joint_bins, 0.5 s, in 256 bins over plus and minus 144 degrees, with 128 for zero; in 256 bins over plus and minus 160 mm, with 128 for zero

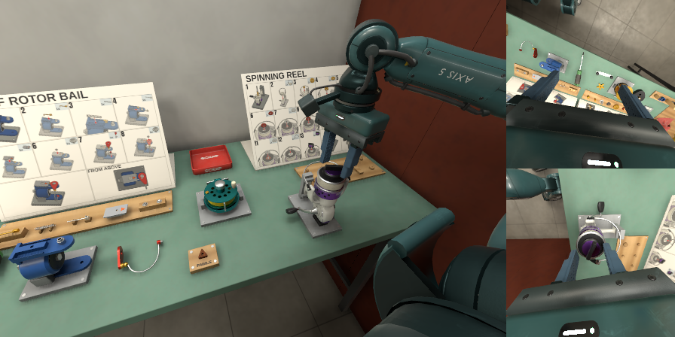R joints 138 82 -118 123 -74 103 -49, 328 -355 184, 0 0 -100, 100 1 0, 46. L joints -9 132 29 91 133 -102 20, 379 365 354, 0 0 -100, 0 100 0, 110. Torso joints 304. Base. Head -29 38. Camera 105 -42 444, 69 -38 -62, -48 -88 0

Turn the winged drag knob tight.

128 128 128 128 128 128 75 106 128 128 128 128 128 128 128 255 129 128 128 128 128 128
